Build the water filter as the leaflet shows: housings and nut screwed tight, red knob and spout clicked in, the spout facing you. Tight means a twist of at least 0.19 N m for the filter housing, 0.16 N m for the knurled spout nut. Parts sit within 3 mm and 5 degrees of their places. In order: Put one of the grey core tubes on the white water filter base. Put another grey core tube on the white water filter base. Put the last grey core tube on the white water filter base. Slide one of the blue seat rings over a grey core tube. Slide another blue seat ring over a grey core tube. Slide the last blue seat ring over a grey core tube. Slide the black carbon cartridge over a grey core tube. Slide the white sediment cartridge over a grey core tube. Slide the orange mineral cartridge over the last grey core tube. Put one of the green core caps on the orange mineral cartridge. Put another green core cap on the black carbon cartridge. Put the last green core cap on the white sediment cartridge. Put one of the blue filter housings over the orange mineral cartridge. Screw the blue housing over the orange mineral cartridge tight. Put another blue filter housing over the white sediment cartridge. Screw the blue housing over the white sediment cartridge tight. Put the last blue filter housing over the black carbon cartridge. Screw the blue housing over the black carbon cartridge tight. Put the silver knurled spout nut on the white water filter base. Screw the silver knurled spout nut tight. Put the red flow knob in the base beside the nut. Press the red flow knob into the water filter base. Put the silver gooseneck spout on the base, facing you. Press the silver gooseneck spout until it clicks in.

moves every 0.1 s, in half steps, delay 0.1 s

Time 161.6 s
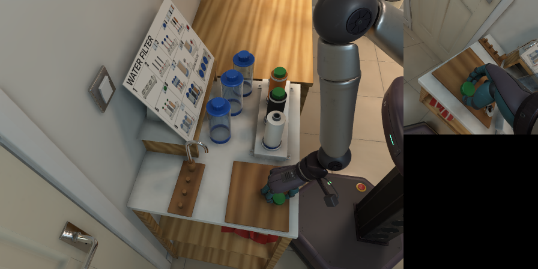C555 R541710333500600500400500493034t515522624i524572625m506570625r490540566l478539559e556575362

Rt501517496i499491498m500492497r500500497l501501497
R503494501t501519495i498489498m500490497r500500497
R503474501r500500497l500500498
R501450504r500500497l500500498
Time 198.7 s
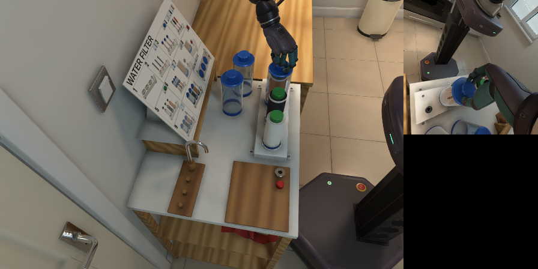C555 R551661428500600500559500419038t515518625i524571626m506571625r490540566l478539560e606568430

R502500499500540500500m500490496r500500497
R501498497500566500500t503523494i498485496m500489496r500500497l501501497
R502498499501590502500
R502498499501610502500t504519496i498488497m499491497r500500497
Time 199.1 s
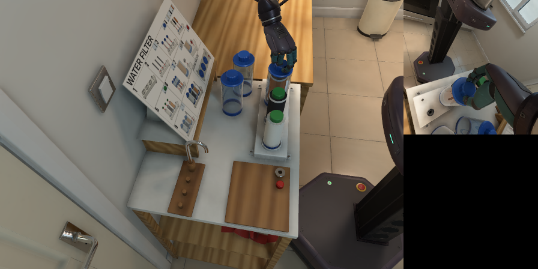C555 R551661428501600501542500409035t514520624i525570626m506570625r490540562l479539556e609567431

R502498499501620502500m499491498r500501497l500500498
R502498499499626503500t504522495i498486497m499490497l500500498
R502498499499626503500t504525494i497485496m500489497r500501497l500500498
R504498499501628502500t504527493i497484496m500488496l500501498
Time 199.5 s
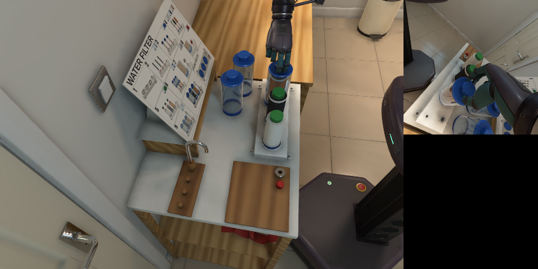C555 R551661428500600501477501403035t515520624i525570626m506570625r490541559l479540553e621560428

R503498497500628500500r500501498
R503498497500628500500
R503498497501626502500r500501499l500501499
R503500497501626502500
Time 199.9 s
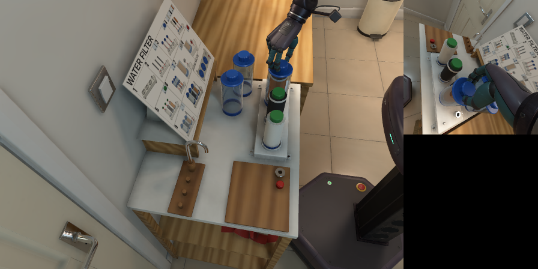C555 R550661428500600500417500445035t514520624i524569626m506569625r490542557l478541552e630550419

R503500497501626502500
R505500496500628500500
R504500494500624500500
R503500495502618499500
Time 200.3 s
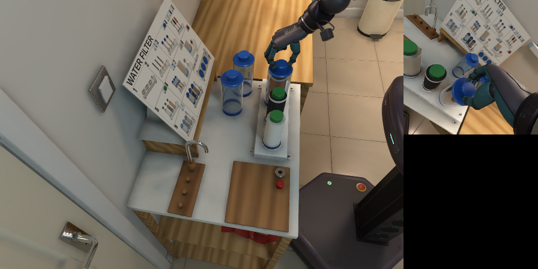C555 R550661429500600500401500516035t514520624i524570626m506569625r490542556l478541551e631542407

R503498495502612499500t506527493r499501500e416472412
R501498496502614499500
R503498495500618500500
R503500495500624500500
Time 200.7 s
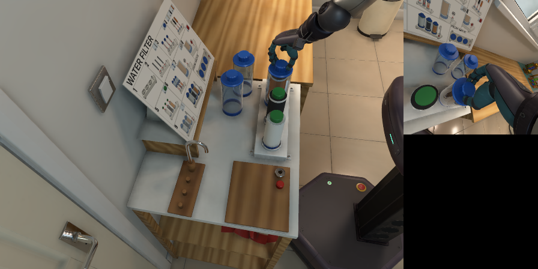C555 R551661429499600500434500575035t515520624i524569626m506569625r490543556l478541551e618537393

R502500493499624498500
R500500494499614498500
R499500492499598498500t503521495i499488497m500492497
R500500494499572498500t501507499i500496499m500497499
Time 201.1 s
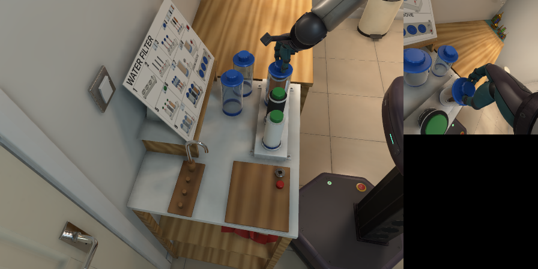C555 R551662429499600500500500600035t516520624i524570626m506569625r490543556l478541551e607539393

R500500494499548498500t500499500i500501500m500501500
R498500494500524500500t500496500i499503500m500503500
R499498496500508500500t500494500i499504500m500504500
R499500496500490500500t500490500i499511499m500511500r500499502l500500503
